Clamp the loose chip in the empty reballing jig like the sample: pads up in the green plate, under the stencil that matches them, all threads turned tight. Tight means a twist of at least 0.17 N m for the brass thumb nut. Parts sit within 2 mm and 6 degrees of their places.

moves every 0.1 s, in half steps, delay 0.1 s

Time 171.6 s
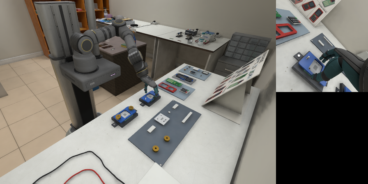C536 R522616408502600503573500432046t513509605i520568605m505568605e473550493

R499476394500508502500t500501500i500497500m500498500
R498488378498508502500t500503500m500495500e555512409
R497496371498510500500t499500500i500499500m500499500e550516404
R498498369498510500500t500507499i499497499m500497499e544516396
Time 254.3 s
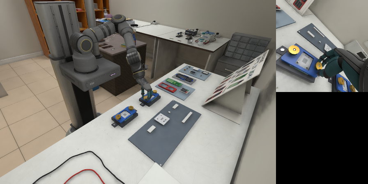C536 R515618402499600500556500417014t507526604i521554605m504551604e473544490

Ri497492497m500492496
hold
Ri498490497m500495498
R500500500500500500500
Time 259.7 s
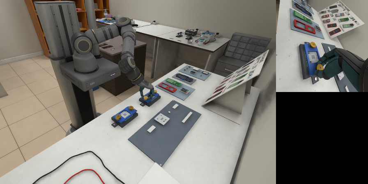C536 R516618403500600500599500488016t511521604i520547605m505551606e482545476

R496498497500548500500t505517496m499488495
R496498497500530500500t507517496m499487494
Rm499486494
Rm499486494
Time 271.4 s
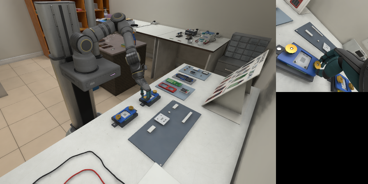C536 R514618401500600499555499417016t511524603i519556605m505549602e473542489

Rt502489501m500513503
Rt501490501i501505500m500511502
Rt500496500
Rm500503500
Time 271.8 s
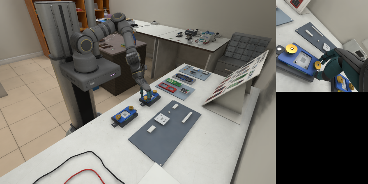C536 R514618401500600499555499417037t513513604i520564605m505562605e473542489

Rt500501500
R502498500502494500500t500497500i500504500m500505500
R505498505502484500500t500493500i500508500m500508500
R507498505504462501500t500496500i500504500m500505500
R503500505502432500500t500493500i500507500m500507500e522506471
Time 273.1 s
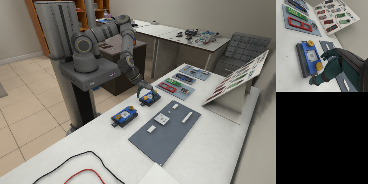C536 R515618402500600500598500482070t513498604i520580605m505580605e481542476

hold
hold
Rt500498500i498503500m499489498
Rt500495500i496506500m499470488
Rt500493499i494507498m500460469
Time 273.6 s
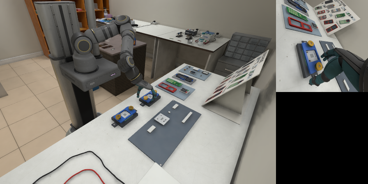C536 R515618402500600500598500482068t513496604i518584605m505567602e481543476

Rt500494499m500471463
Ri497503499m501487475
hold
Rm500499494
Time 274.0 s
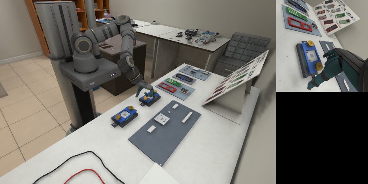C536 R515618402500600500598500482061t512490603i513590604m505538567e481543476

hold
Rt500504501i499495501
Rt500510501i499490501
R500500500t500512501i500489501
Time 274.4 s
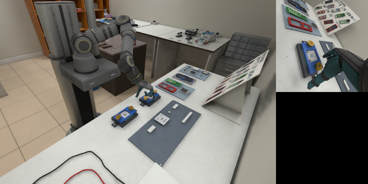C536 R515618402500600500598500482054t513494604i512584605m505537562e481543476

Rt500513500i500487500
Rt500511500i500487500
Rt500512500i500488500
Rt500507500i500494500
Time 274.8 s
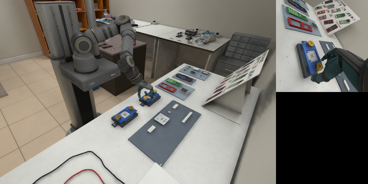C536 R515618402500600500598500482034t513507605i513569605m505537562e481543476

Rt500501500i500499500
Rt500502500i500498500
Ri500495500
Rt501514498i502484498m500500498
R498500498t500501500i500499500m501500500
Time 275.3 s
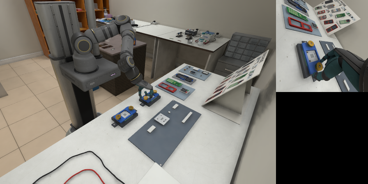C536 R515618402500600500598500482024t513513605i513562605m505537562e481543476

Rt500509499i500493499m500500499
Rt501516496i501486496m500500498
Rt502527491i503474490m500500497
Rt502523491i504476490m500500497
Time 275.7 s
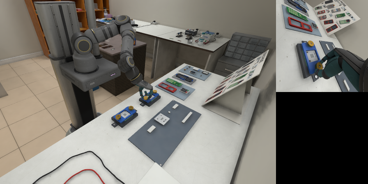C536 R515618402500600500598500482009t513524603i514555604m505537560e481543476

R498498500500504500500t503523491i500475489m500500497
R500498502500514500500
R499498496500526500500t508523491m500500497
R497498495500532500500
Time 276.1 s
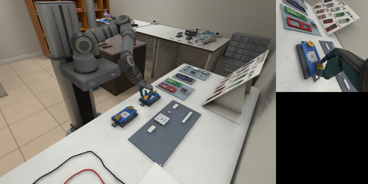C536 R516618402500600500597500475008t510525603i513554604m505537556e480543478

R497498495500534500500
R497498495500534500500m500501498
R497498495500534500500e487502528
R497500495500534500500
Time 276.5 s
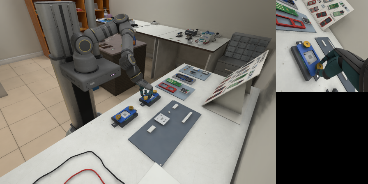C536 R516618402500600501590500457009t510525603i513554604m505538553e478542482

R496500497498530500500
Rt510524490
hold
hold
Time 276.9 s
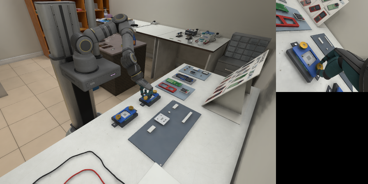C536 R516618402501600500584500446009t508525603i513554604m505538553e476542484

hold
R498500498500500500500t512525490i504477490
hold
hold
Rt512524490i501476489
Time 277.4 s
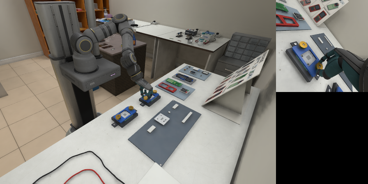C536 R515618402501600500585499447008t509525603i517554605m505538553e476542484

hold
R500500498500500500500
R498500498
Rt513525489i503477490
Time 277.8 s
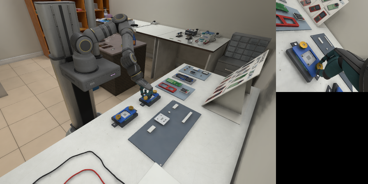C536 R516618402501600500585499447009t509525603i514554604m505538553e476542484

hold
Rt511522491i503480492
Rt506510498i502491498
Rt500501500i501500500
Rt500499500i500501500
Rt500498500i499501500
Rt501498500i500502500
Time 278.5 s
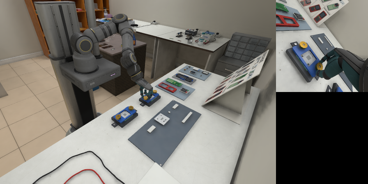C536 R516618402500600500585499447012t508523603i514556605m505538553e476542484

Rt501495500i500504500
Rt502491500i499510500m500499504
Rt503492501m500500505
Ri499504500m500500505
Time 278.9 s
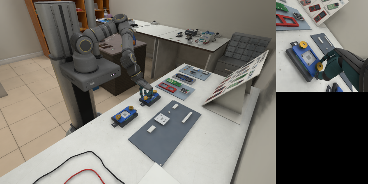C536 R515618402500600500585499447024t510515604i513565605m505537556e476542484

R500498498m500500505
R498482498500502500500t501500500m500499504
R498460498500504498500t501499500i500501500m500499503
R499442496494504489500t501493500i500507500
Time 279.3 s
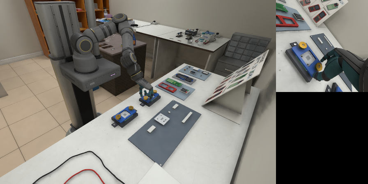C536 R516617402501600500584499446026t512513604i513565605m505537561e476542484

R501434496486506479500t501488500i500512500m500500501
R503432492477506469500t500486500i500513500
R508432491476506467500i500509500
R508434487474506465500t500495500
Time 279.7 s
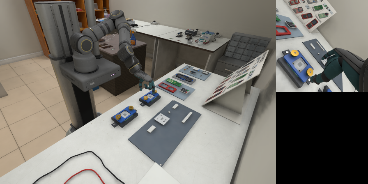C536 R516605401513599490581483444044t513501605i513578605m505536562e471538489

R510434488476506465500
R510436488476506465500
R510438488476504465500
R510446490479504470500
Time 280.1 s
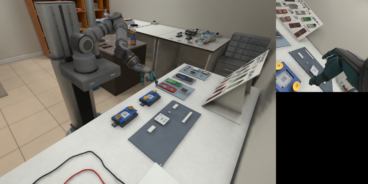C536 R519592398535590473572456446049t513497605i513581605m505536562e467543497

R510456492482504474500
R505470493489502484500
hold
hold
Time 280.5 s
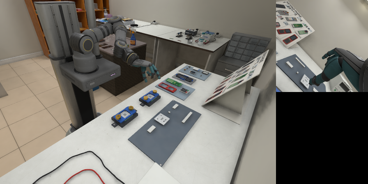C536 R521586397544583466566444449049t513497605i513581605m505536562e466547499

hold
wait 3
R499500496
hold
hold
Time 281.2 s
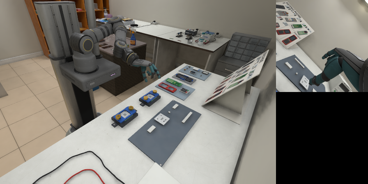C536 R521586397545583466565444449049t513497605i513581605m505536562e466548500

hold
hold
hold
hold
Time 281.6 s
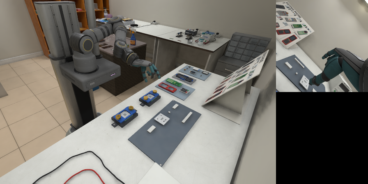C536 R521586397545583466565444449049t513497605i513581605m505536562e467548499

hold
hold
hold
hold
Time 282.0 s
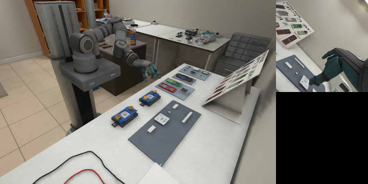C536 R521586397545583466565444449049t513497605i513581605m505536562e467548499

done
